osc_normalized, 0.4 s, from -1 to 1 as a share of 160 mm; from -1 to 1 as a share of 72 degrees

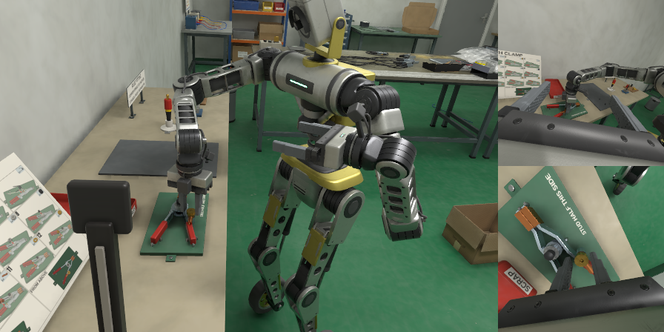R 458 1 53, 0 -1 -100, -63 78 0, 34. L 332 241 346, 41 -91 -7, -91 -41 2, 110. Base. Camera 802 756 648, -51 -72 -48, -83 55 6

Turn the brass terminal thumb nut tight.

[0.000, 0.000, 0.000, 0.000, 0.000, -0.023, 0.98, 0.000, 0.000, 0.000, 0.000, 0.000, 0.000, -1.00, 0.000, 0.000, 0.000]
